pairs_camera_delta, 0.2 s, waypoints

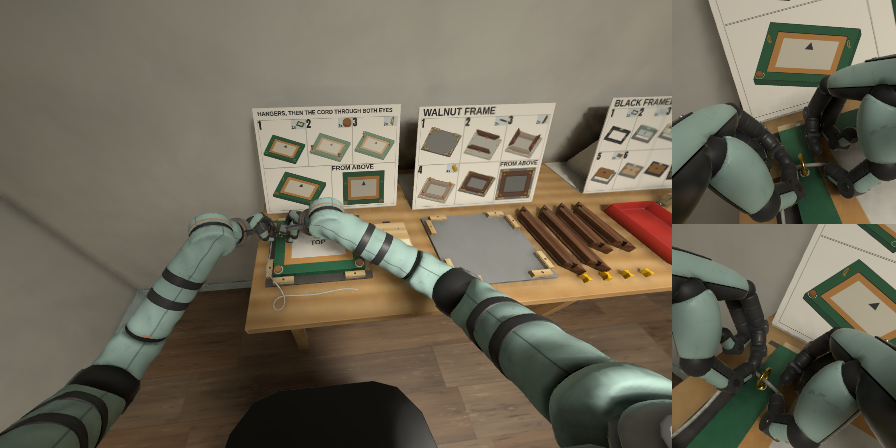R -138 31 626, -49 65 57, -22 -73 64, 5, tips 14 26 91, 15 52 92, 5 37 62. L -164 28 620, 50 46 73, 25 73 -64, 0, tips 15 -32 91, 16 -42 92, 6 -37 59. Base. Head -5 42. Camera 518, 1 -66 -75

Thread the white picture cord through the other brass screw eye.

R: position x=-2 y=+1 z=+1 grip=-5 thumb thumb_x=+0 thumb_y=+7 thumb_z=+0 index index_x=+0 index_y=-5 index_z=+0 middle middle_x=-1 middle_y=+0 middle_z=+0 | L: position x=+0 y=+0 z=+0 thumb thumb_x=+0 thumb_y=-2 thumb_z=-1 index index_x=+0 index_y=+2 index_z=-1 middle middle_x=+0 middle_y=+0 middle_z=+0 | base forward=+0 left=+1 turn_left=+0.0 | head pan=+0.6 tilt=-0.6
